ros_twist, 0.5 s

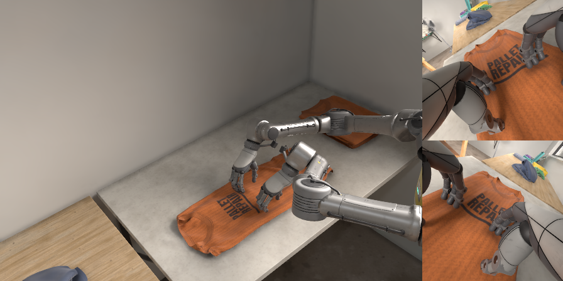R 703 -222 31, -10 9 -99, 59 80 1, 59, tips 12 13 134, 25 88 135, 7 89 136, -11 89 131. L 610 -142 32, 11 -8 -99, -70 -72 -2, 59, tips 12 -13 134, 25 -88 135, 6 -89 135, -12 -89 131. Base. Camera 506 1013 1195, 21 -78 -60, -98 -20 -8

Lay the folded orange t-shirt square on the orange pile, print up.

right_twist: {linear: {x: -0.002, y: -0.002, z: -0.023}, angular: {x: 0.00, y: 0.00, z: 0.00}}
right_gripper: {position: 0.060}
right_thumb: {thumb_x: 0.000, thumb_y: 0.000, thumb_z: 0.000}
right_index: {index_x: 0.000, index_y: 0.000, index_z: 0.000}
right_middle: {middle_x: 0.000, middle_y: 0.000, middle_z: 0.000}
right_ring: {ring_x: 0.000, ring_y: 0.000, ring_z: 0.000}
left_twist: {linear: {x: -0.003, y: -0.001, z: -0.023}, angular: {x: 0.00, y: 0.00, z: 0.00}}
left_gripper: {position: 0.059}
left_thumb: {thumb_x: 0.000, thumb_y: 0.000, thumb_z: 0.000}
left_index: {index_x: 0.000, index_y: 0.000, index_z: 0.000}
left_middle: {middle_x: 0.000, middle_y: 0.000, middle_z: 0.000}
left_ring: {ring_x: 0.000, ring_y: 0.000, ring_z: 0.000}
cmd_vel: {linear: {x: 0.000, y: 0.000}, angular: {z: 0.000}}
